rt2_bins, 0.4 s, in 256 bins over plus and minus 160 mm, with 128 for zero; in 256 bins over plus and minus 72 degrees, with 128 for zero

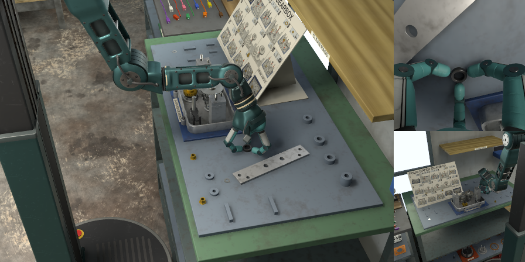R 496 -95 874, 0 0 -100, -66 75 0, 31, tips 0 -25 136, 20 11 137, -20 12 137. Base. Camera 151 -1169 1941, 14 73 -66, 98 -19 -1

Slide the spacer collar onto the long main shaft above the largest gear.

0 128 128 127 128 128 128 225 128 132 128 126 127 128 131 126 128 128 128 128
